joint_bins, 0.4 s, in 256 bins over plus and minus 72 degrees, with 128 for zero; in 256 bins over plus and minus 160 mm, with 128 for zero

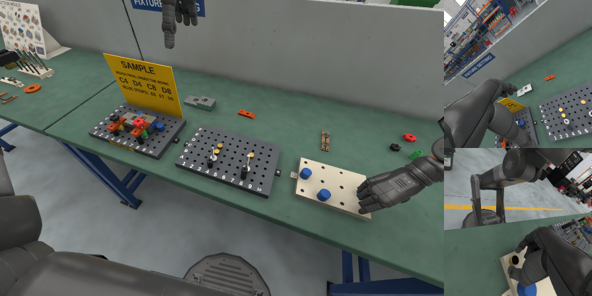R joints 89 72 -106 95 125 -81 -106, 342 -355 42, 0 0 -100, -50 87 0, 17, tips 15 25 124, 15 70 126, 7 43 74, -10 41 66, -22 39 60. L joints 121 42 -72 103 88 -104 60, 429 165 429, 0 0 -100, -100 0 0, 96, tips 15 12 123, 21 -106 124, 4 -106 125, -13 -107 122, -28 -104 102. Torso joints 336. Base. Head 12 50. Camera 74 14 543, 62 13 -77, 20 -98 0

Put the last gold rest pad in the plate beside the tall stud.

127 128 128 127 128 129 127 45 128 128 128 128 128 128 128 128 128 128 128 128 128 128 128 128 128 128 128 128 128 128 255 128 128 128 128 128 128 128 128 128 128 128 128 128 128 128 128 128 128 128 128 128
